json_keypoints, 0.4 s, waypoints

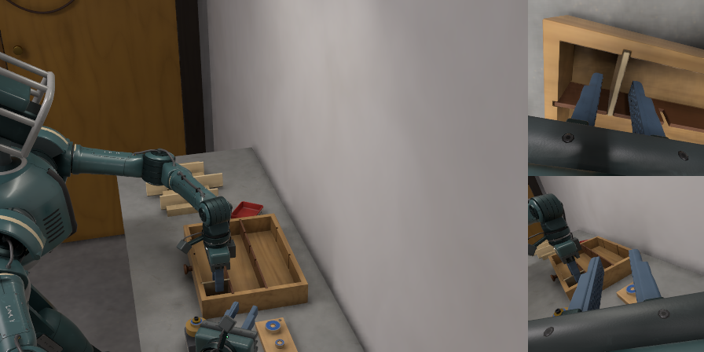R 542 -334 208, 42 91 0, 91 -42 0, 30. L 497 -32 55, -1 -1 -100, -13 99 0, 30. Base. Camera 477 -1400 1096, 9 87 -48, 99 -11 -1
{"right": {"points": [491.3, -442.8, 207.5, 519.2, -323.5, 207.9, 564.3, -344.5, 207.9]}, "left": {"points": [497.6, -30.8, 175.1, 493.4, -6.5, 55.0, 499.9, -56.5, 55.3]}, "base": [0.0, 0.0, 0.000]}

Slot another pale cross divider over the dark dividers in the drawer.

{"right": {"points": [490.9, -442.9, 206.5, 518.1, -323.4, 207.3, 563.3, -344.1, 207.4]}, "left": {"points": [497.5, -22.4, 225.1, 494.5, 3.4, 105.3, 500.9, -46.5, 105.0]}, "base": [-0.5, -0.2, 0.000]}
